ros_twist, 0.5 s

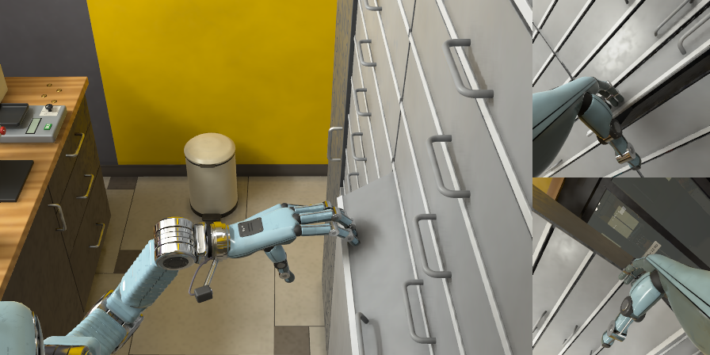R 405 -128 1763, 23 97 4, 97 -22 -7, 108, tips 16 23 126, 25 155 127, 7 155 127, -11 156 122, -28 156 103. L 408 431 1520, 59 10 -80, -79 -13 -60, 108, tips 16 -23 126, 25 -156 127, 7 -156 127, -11 -156 122, -28 -156 103. Camera 342 -381 2363, -2 77 -64, 100 1 -1

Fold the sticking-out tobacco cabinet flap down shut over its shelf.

right_twist: {linear: {x: 0.000, y: 0.000, z: 0.000}, angular: {x: 0.00, y: 0.00, z: 0.00}}
right_gripper: {position: 0.108}
right_thumb: {thumb_x: 0.000, thumb_y: 0.000, thumb_z: 0.000}
right_index: {index_x: 0.000, index_y: 0.000, index_z: 0.000}
right_middle: {middle_x: 0.000, middle_y: 0.000, middle_z: 0.000}
right_ring: {ring_x: 0.000, ring_y: 0.000, ring_z: 0.000}
right_little: {little_x: 0.000, little_y: 0.000, little_z: 0.000}
left_twist: {linear: {x: 0.116, y: 0.002, z: -0.092}, angular: {x: 0.03, y: -0.25, z: 0.00}}
left_gripper: {position: 0.108}
left_thumb: {thumb_x: 0.000, thumb_y: 0.000, thumb_z: 0.000}
left_index: {index_x: 0.000, index_y: 0.000, index_z: 0.000}
left_middle: {middle_x: 0.000, middle_y: 0.000, middle_z: 0.000}
left_ring: {ring_x: 0.000, ring_y: 0.000, ring_z: 0.000}
left_little: {little_x: 0.000, little_y: 0.000, little_z: 0.000}
